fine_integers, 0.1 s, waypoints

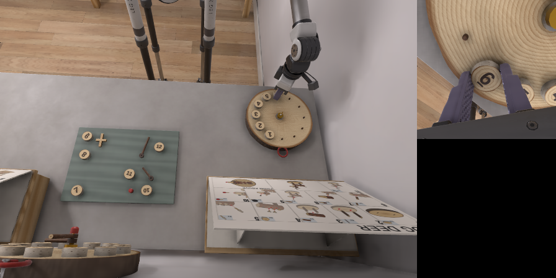R 487 403 829, 0 -1 -100, 83 -56 1, 33. Base. Camera 970 70 1558, -38 7 -92, 5 100 5
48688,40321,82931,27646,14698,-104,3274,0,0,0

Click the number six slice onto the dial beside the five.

48705,40301,82743,27707,14619,-162,2155,7,-1,0
